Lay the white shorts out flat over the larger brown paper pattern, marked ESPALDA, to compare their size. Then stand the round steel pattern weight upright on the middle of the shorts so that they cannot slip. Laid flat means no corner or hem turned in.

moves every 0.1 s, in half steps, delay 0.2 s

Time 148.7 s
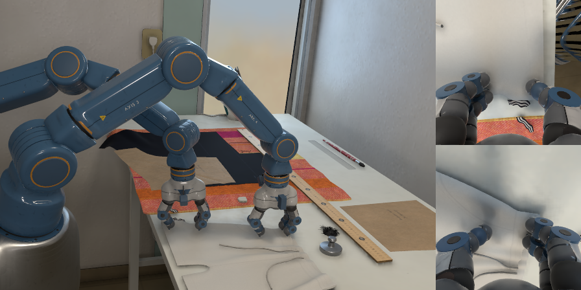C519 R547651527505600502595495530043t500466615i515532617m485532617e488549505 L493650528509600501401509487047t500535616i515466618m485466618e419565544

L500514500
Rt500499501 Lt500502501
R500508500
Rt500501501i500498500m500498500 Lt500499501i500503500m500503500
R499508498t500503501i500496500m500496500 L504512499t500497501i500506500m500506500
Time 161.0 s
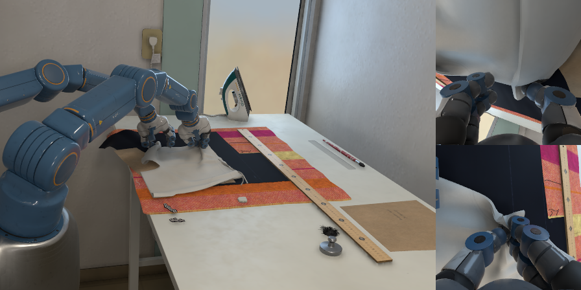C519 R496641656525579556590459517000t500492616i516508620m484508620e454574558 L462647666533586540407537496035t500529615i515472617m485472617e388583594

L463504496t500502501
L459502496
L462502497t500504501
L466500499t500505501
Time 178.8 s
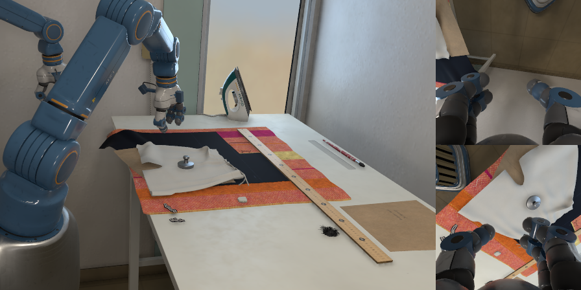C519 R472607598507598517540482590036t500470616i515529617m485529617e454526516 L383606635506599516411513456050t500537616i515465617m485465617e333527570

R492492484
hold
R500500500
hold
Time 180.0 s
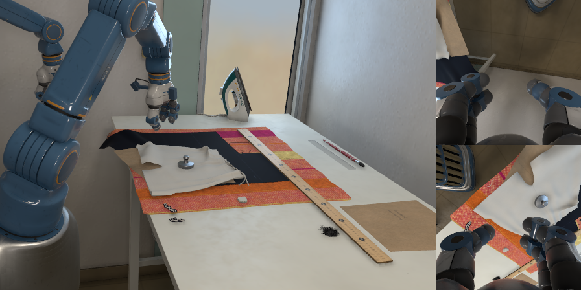C519 R469605592507598516540482590036t500470616i515529617m485529617e454524512 L383606635506598516411513456050t500537616i515465617m485465617e333527570

done
